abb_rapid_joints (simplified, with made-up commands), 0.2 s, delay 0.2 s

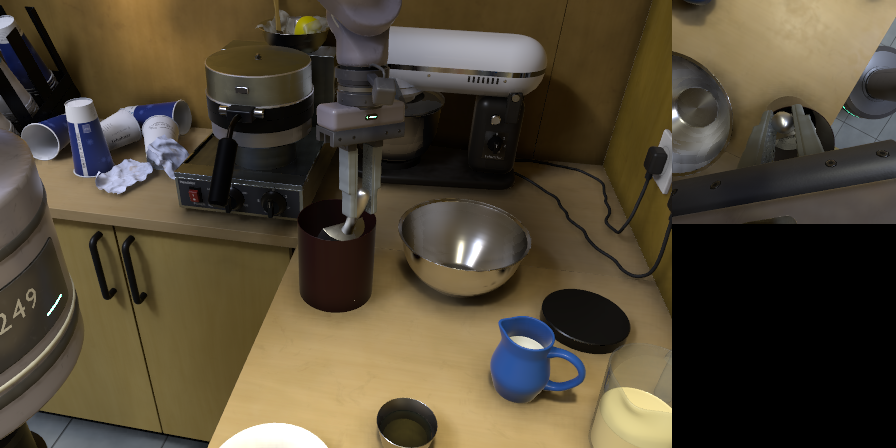R joints -37 54 81 -27 57 78, 480 286 986, 5 -16 -99, -74 -66 7, 21. Torso joints 271. Camera 585 -388 1392, -17 82 -54, 98 21 1
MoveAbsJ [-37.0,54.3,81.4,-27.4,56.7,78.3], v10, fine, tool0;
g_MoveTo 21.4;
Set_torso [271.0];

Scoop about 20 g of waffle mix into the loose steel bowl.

MoveAbsJ [-30.6,56.0,78.6,-13.3,55.9,54.8], v300, fine, tool0;
g_MoveTo 12.7;
